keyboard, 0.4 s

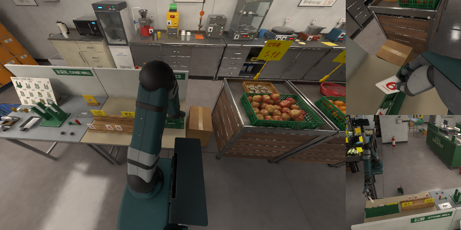R 25 684 593, -42 65 64, 88 46 10, 0, tips 15 38 124, 24 51 125, 6 53 124. Base. Head -86 50. Camera 1710, 0 77 64, 100 0 0

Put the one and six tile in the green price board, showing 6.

> d1 w6 k2 q6 l5
